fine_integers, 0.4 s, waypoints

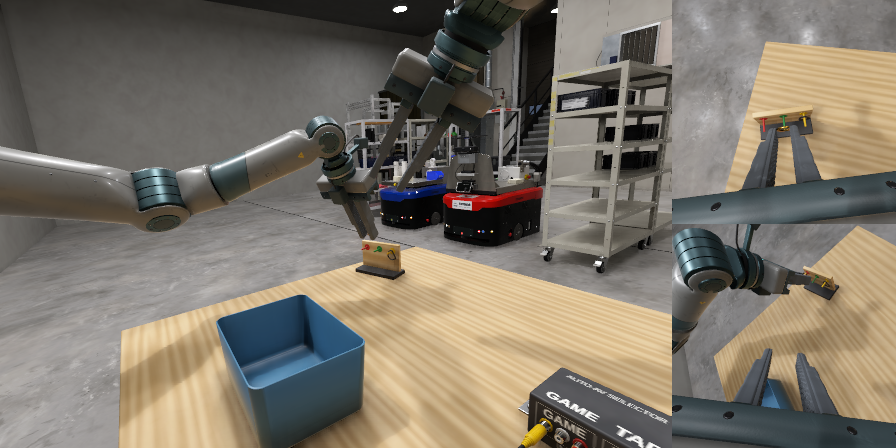R 720 -12 266, 2 62 -79, 54 -67 -51, 36. L 875 182 116, 50 6 -86, 12 -99 0, 19. Base. Camera 303 -338 306, 66 72 -21, 73 -68 -7
71990,-1182,26644,-23998,-6893,-2644,3628,87536,18165,11585,-29944,-1841,-8059,1912,0,0,0

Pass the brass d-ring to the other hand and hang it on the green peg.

71982,-1101,26553,-23997,-6892,-2640,3628,87574,18243,10590,-29944,-1839,-8058,1668,8,-1,-1
